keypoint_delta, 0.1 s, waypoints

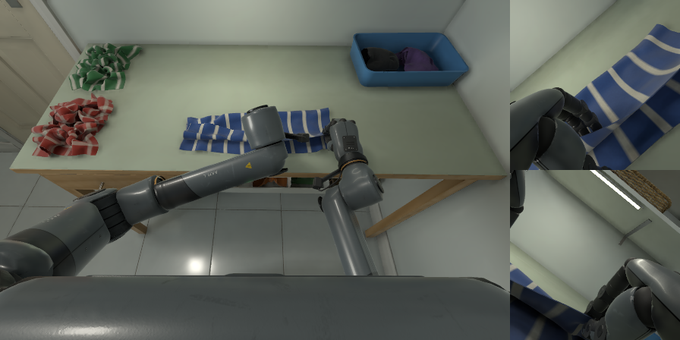R 208 520 423, -3 70 71, -3 -71 70, 0, tips 17 35 123, 23 46 124, 6 47 124, -13 48 121. L 31 544 402, 0 100 -1, 1 -1 -100, 44, tips 17 -17 124, 26 -77 125, 6 -77 125, -15 -77 121. Base. Head 0 60. Camera 1369, 0 87 50, 100 0 0

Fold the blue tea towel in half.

R500499501500503498500503499t504527489i499486493m500492496r500500500 L459500500501501504501501495t500500500i500500500m500500500r500500500 B500500500 E499500
